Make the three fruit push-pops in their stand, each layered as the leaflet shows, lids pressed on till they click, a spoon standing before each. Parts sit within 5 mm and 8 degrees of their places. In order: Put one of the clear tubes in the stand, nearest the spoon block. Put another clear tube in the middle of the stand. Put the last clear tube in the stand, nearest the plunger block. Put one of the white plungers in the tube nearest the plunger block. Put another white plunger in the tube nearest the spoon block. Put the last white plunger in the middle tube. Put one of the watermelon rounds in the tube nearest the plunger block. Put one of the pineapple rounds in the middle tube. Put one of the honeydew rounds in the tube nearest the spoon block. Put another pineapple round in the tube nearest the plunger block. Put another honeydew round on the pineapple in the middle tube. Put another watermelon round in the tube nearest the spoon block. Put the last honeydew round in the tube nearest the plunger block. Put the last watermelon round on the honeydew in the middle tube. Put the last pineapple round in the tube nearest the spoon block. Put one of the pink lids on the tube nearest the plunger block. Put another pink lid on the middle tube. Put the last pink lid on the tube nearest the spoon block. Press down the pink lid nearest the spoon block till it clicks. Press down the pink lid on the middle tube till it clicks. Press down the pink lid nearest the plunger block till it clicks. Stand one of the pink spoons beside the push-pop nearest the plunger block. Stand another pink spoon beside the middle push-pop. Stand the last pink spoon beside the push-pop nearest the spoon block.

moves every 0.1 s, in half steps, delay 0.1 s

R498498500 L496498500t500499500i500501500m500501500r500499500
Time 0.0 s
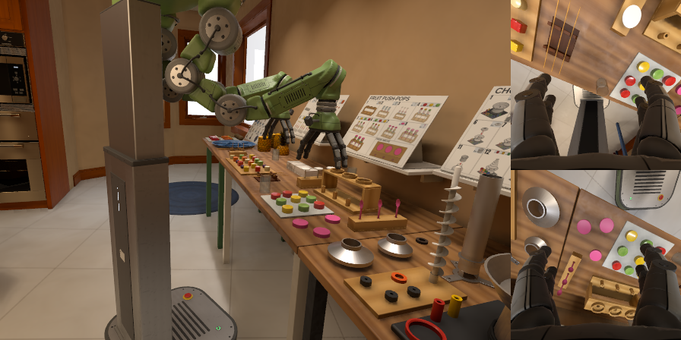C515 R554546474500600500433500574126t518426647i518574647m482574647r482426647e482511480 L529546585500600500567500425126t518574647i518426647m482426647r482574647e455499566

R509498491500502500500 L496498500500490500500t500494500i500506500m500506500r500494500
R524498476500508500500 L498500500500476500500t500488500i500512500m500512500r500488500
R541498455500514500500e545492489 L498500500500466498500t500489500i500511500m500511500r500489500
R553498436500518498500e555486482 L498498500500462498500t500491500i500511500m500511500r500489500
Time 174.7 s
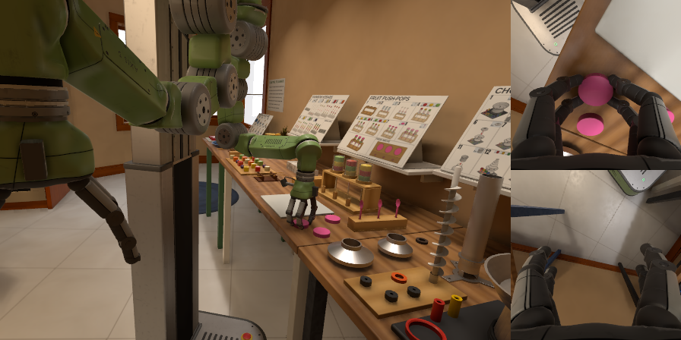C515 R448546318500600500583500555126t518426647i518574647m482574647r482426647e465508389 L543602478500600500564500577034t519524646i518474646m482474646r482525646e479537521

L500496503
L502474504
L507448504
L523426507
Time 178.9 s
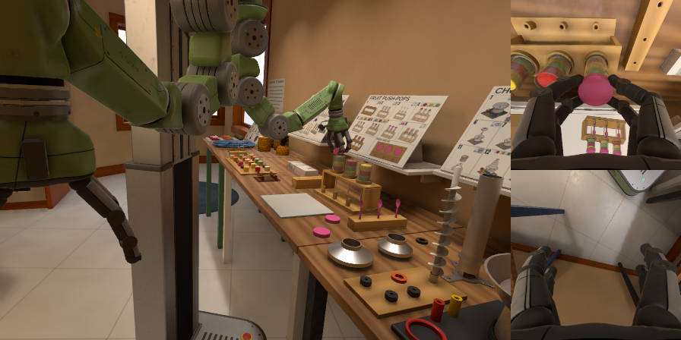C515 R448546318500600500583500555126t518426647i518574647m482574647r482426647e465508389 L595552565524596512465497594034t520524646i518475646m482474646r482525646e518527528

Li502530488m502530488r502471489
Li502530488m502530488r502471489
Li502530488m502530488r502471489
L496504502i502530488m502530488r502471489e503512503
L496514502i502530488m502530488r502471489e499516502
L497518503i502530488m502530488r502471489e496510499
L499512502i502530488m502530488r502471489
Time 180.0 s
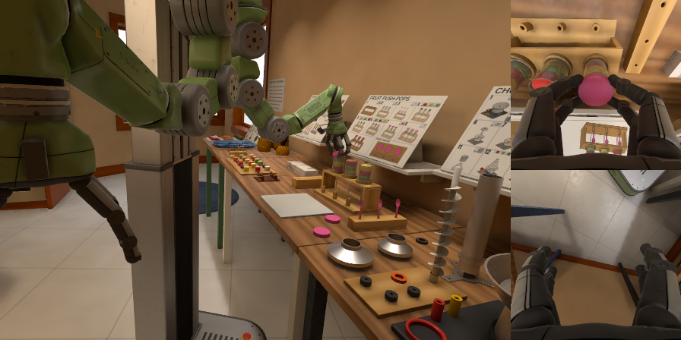C515 R448546318500600500583500555126t518426647i518574647m482574647r482426647e465509389 L595556565524596512465497594034t520524646i518475646m482474646r482525646e518529527

L506502505496500507500i503530488m503530488r503471489
L506504505490500520500t498479493i503530488m503530488r503471489
L507506504486500528500i503530488m503530488r503471489
L506508502484500531500t498479492i503530487m503530487r503471488
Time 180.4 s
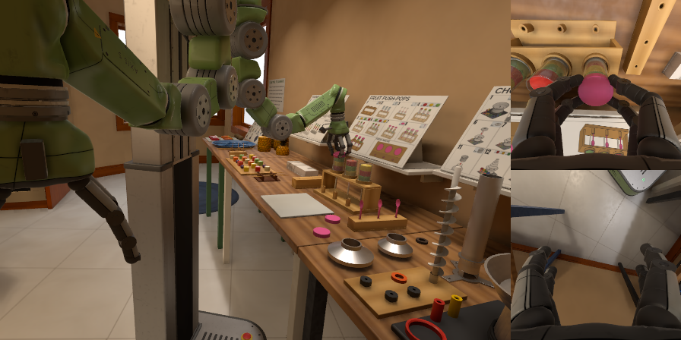C515 R448546318500600500583500555126t518426647i518574647m482574647r482426647e465509389 L596557566517598508465498594034t519524646i518475646m482474646r482525646e523526530

L503506503486500525500i503530488m503530488r503471489
L499502502i503530488m503530488r503471489
Li503530488m503530488r503471489
Li503530488m503530488r503471489
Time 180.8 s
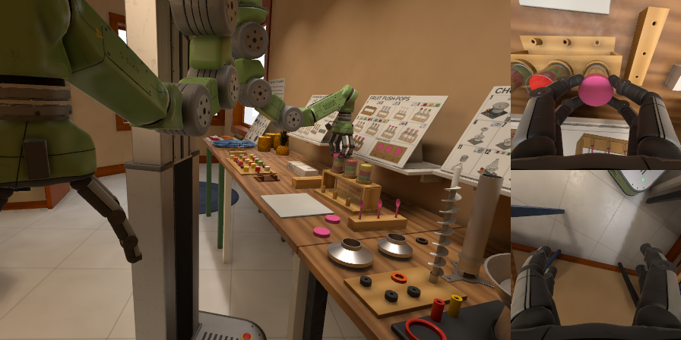C515 R449546318500600500583500555126t518426647i518574647m482574647r482426647e465509389 L597558566500600500465500594034t519525646i518475646m482474646r482526646e531519534

Li503530488m503530488r503471489
Li503530488m503530488r503471489
Li503530488m503530488r503471489
L497502500i503530488m503530488r503471489
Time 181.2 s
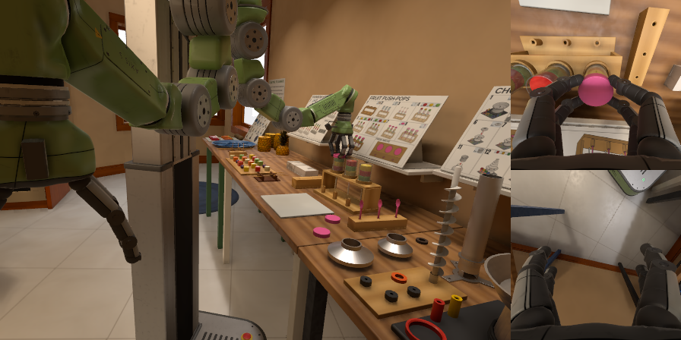C515 R448546318500600500583500555126t518426647i518574647m482574647r482426647e465509389 L596558566500600500465500594034t519525646i518475646m482474646r482526646e531519534

L497504500i503530488m503530488r503471489
Lt499489496i502516495m502516495r502485495
Lt500500501i500501500m500501500r500499500
Lt500501500i500499500m500499500r500501500
Lt500501500i500499500m500499500r500501500
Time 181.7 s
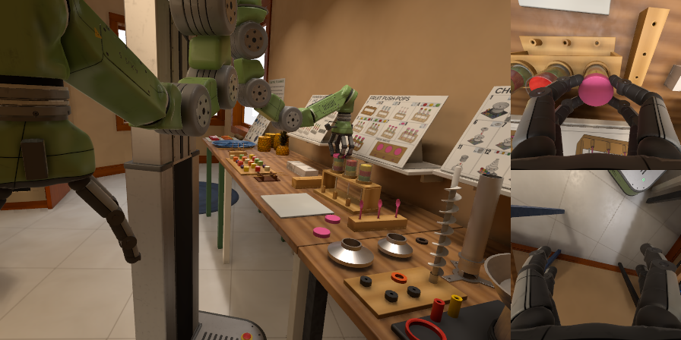C515 R448546318500600500583500555126t518426647i518574647m482574647r482426647e465509389 L596558566500600500465500594037t519527647i518474646m482473646r482528646e531520534

Lt500501499i500498500m500498500r500501500
Lt500502500i500498500m500498500r500501500
Lt500508500i500492500m500492500r500507500
Lt499509500r500508500
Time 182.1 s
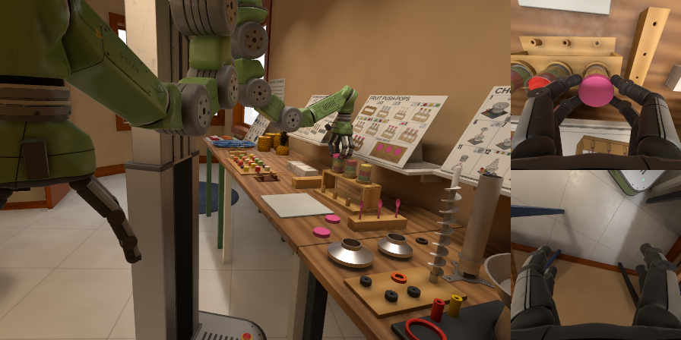C515 R448546318500600500583500555126t518426647i518574647m482574647r482426647e465509389 L596559566500600500465500594042t519529646i518471646m482471646r482529646e530520534

Lt499505500m500495500r500506500
Lr500502500
Li500499501
Lm500500501
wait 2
L498474499500504500500t500502501i500498500m500497500r500502501
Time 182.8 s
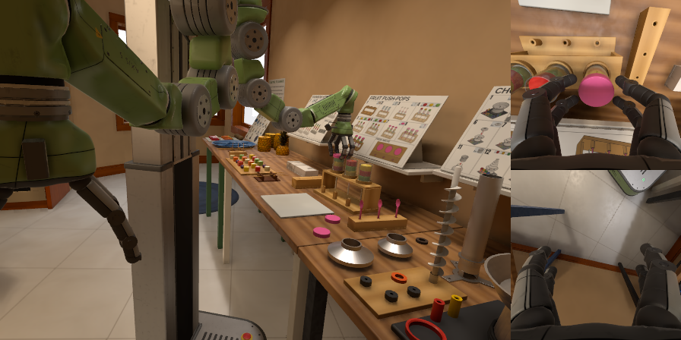C515 R449546318500600500583500555126t518426647i518574647m482574647r482426647e465509389 L596559566500600500465500594056t518536646i518464647m482465647r482536646e530520534

L502450491500510500500
L506438466500518500500t500502500
L511440435500528500500m500499500
L510460413500534500500
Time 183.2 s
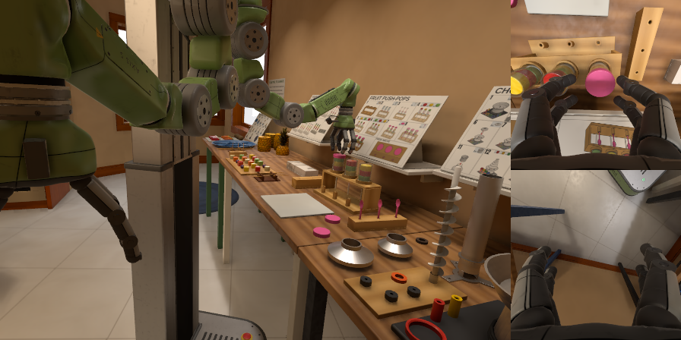C515 R449546319500600500583500555126t518426647i518574647m482574647r482426647e465509389 L597550563500600500472500596059t518538647i518463647m482462647r482538647e531515533

L505484403499536502500
L495502405499536502500
L490514411500536500500
L485522420500536500500
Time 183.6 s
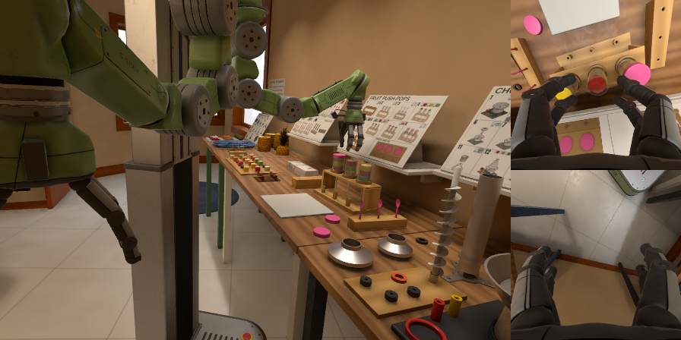C515 R449546318500600500583500555126t518426647i518574647m482574647r482426647e465509389 L598546540500600500502500600060t518538647i518463647m482462647r482538647e528512522

L481526425499536502500
L478528428497536500500
L477530432497536500500
L473534437499536502500
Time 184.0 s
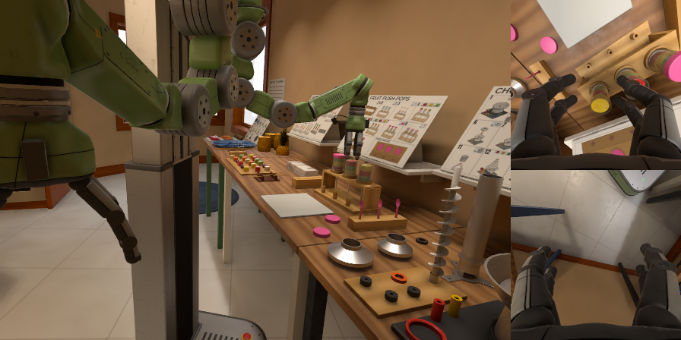C515 R448546318500600500583500555126t518426647i518574647m482574647r482426647e465509389 L595551525500600500526500597060t518538647i518463647m482462647r482538647e523515517

L469538438500534500500
L466542441498534499500
L465544443497536500500
L462548443499536502500
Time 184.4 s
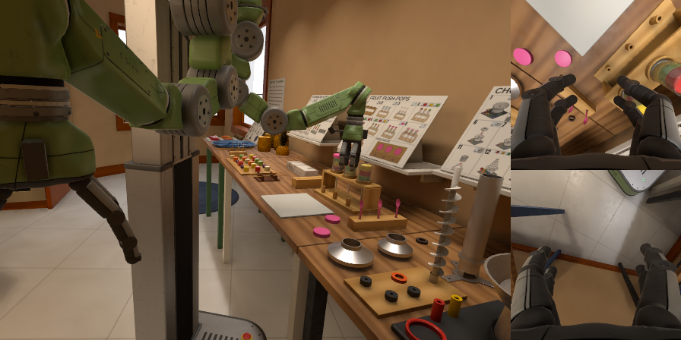C515 R448546318500600500583500555126t518426647i518574647m482574647r482426647e465509389 L589559511500600500551499586060t518538647i518463647m482462647r482538647e516521513

L461556444500536500500
L460566446498536499500
L458572450498534499500
L462578461498532499500
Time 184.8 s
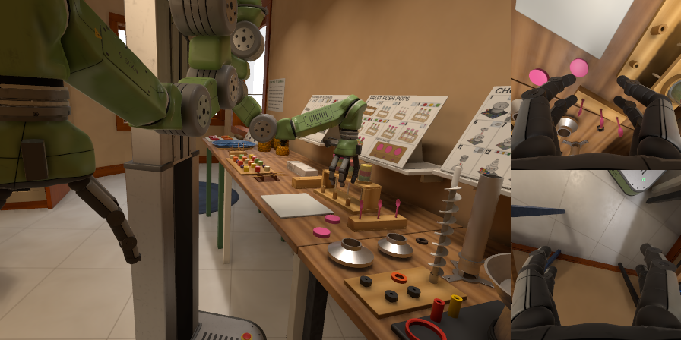C515 R448546318500600500583500555126t518426647i518574647m482574647r482426647e465509389 L581572498500600500573500569060t518538647i518463647m482462647r482538647e507528511

L470578471497528500500
L482562484497520500500
L491542495498514499500
L496524499500508500500
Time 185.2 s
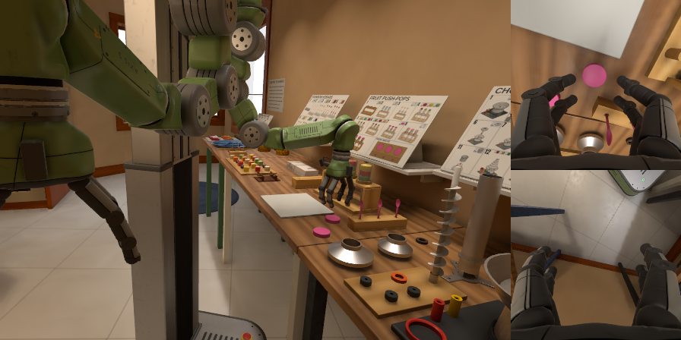C515 R448546318500600500583500555126t518426647i518574647m482574647r482426647e465509389 L574587491500600500585500552060t518538647i518462647m482462647r482538647e501533511

L499514502500504500500
hold
hold
L499498502
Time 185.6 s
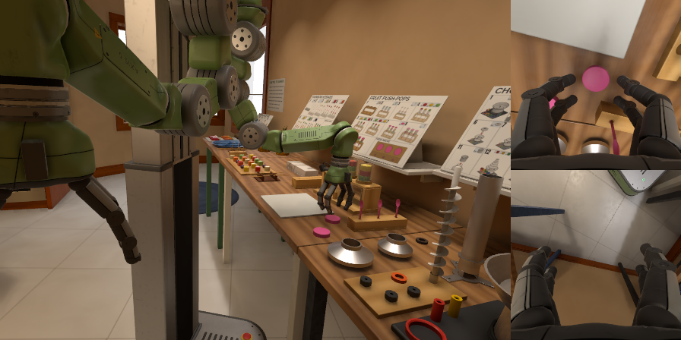C515 R448546318500600500583500555126t518426647i518574647m482574647r482426647e465509389 L574591491500600500587500548060t518538647i518462647m482462647r482538647e500534511

hold
L499502502
L499518502
L499532502
L500540503
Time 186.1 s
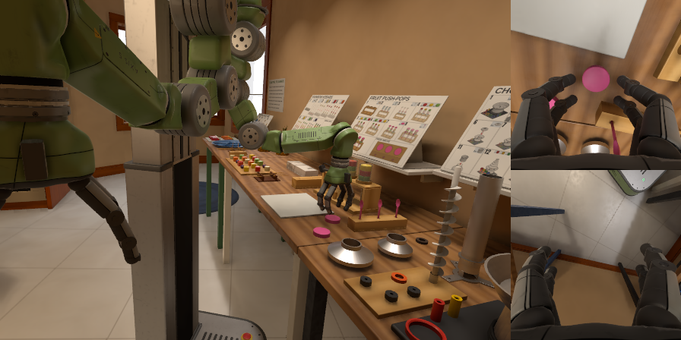C515 R448546318500600500583500555126t518426647i518574647m482574647r482426647e465509389 L574594491500600500587500549060t518538647i518462647m482462647r482538647e500535511

L500540503t500497500i500502500m500502500r500498500
L497528503t500495499i500507499m500507499r500493499
L497516503t500498500i500502500m500502500r500498500
L499506502
